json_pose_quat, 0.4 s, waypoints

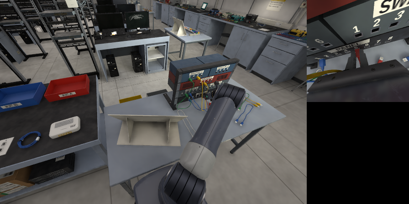R 556 -522 93, 70 -2 -72, -1 -100 1, 13. Base. Head -20 45. Camera 16 124 753, 66 -24 -71, -34 -94 0
{"arm": {"position": [0.556, -0.522, 0.093], "rotation": [0.007, 0.926, -0.002, 0.376], "gripper": 0.013}, "base": [0.000, 0.000, 0.000], "head": [-0.351, 0.785]}

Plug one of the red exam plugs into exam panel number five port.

{"arm": {"position": [0.561, -0.522, 0.093], "rotation": [0.008, 0.925, -0.002, 0.381], "gripper": 0.000}}
